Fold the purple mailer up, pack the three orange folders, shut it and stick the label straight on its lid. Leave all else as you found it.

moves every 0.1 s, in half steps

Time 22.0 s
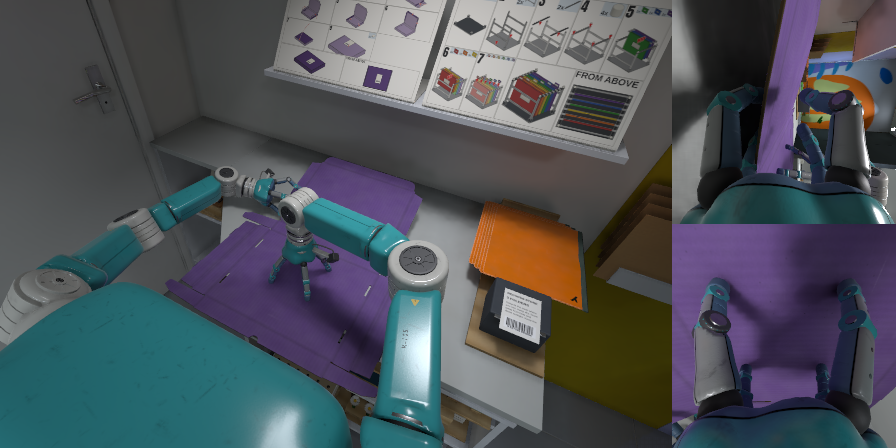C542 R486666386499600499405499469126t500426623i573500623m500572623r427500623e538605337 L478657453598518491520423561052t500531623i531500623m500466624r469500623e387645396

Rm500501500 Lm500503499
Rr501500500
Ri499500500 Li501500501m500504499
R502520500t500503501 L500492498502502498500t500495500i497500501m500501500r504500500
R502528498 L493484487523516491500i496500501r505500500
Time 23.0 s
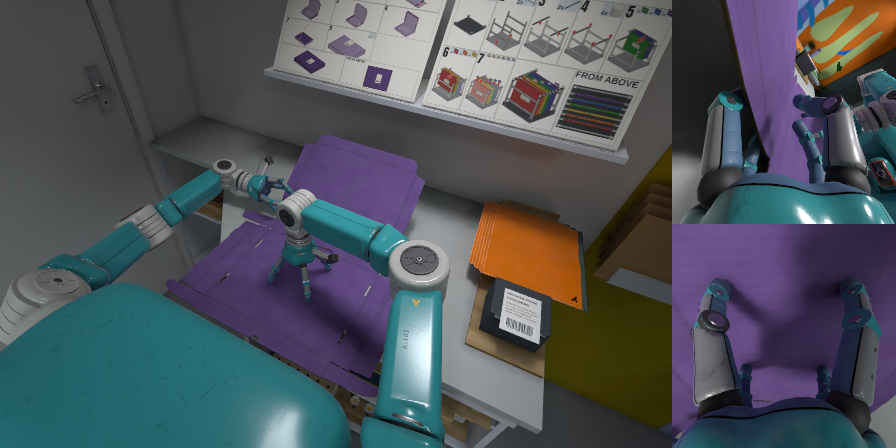C542 R486666387501600502405502469126t500427623i575500622m500574622r428500623e538605337 L474651444594512467515401508043t500522623i533500624m500466623r476500623e392643397

R498516490531500483500t500504501i495500502 L479478460566534483500t500495500i496500499r505500500e484486503
R497512488538500479500t500499500i494500503m500497501r499500500 L478480454568530483500t500495500i496500499r505500500e465494499
R495512487542498478500m500496502 L477488452570526483500t500495500i496500499r505500500
R495514485544500476500t500497499i493500504 L477498452572520482500t500495500i497500499r506500500
R496516482546500476500i492500504m500495502 L477506450573516478500t500495500i497500499r506500500
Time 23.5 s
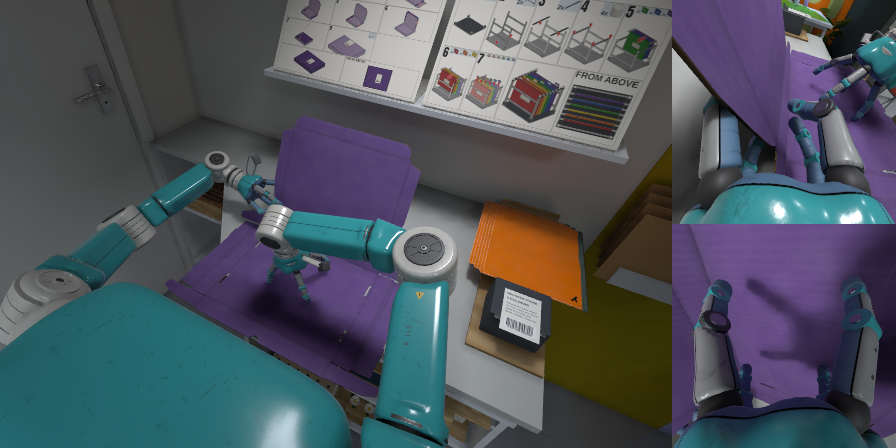C542 R485661385515594530407524473126t500428624i576500622m500575622r427500623e539596335 L468648433586525456496416445035t500515623i538500624m500467623r483500623e383643395

R496518482546500478500i491500504 L477512450570514474500t500495500i497500499r506500500
R496522482544500478500m500495502 L480518455568512473500t500495500i498500499r506500500
R497524484542500478500i490500504e462490506 L483520459564510474500t500495500i498500499r506500500
R499530488530500485500i489500504m500494503 L488514474541506483500t500495500i499500499r506500500
L496508491519504492500t500495500i499500499r506500499
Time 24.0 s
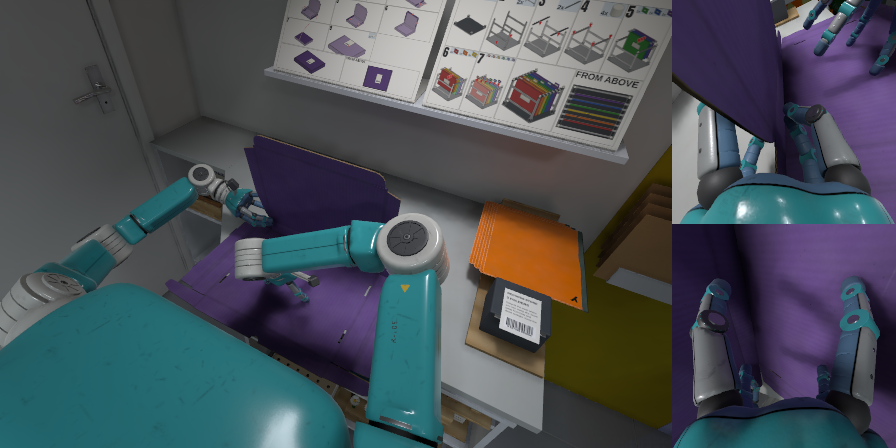C542 R483657383529577557413545483126t500427623i576500622m500574622r427500623e533589335 L463652422589528464476463410027t500507624i543500624m500467623r491500624e369652388

Ri488500505 L502510500519506492500t500498499i498500499m500502500r503500498
R504538499i487500505m500493503 L500514500530508487500t500497497i493500499m500506499r506500496
L500516500537510484500
R503532497i486500505 L500516500538510486500t500496498i491500499m500505499r506500497e498512492
R500508490i485500505m500492503 L500512500525506491500e495506495
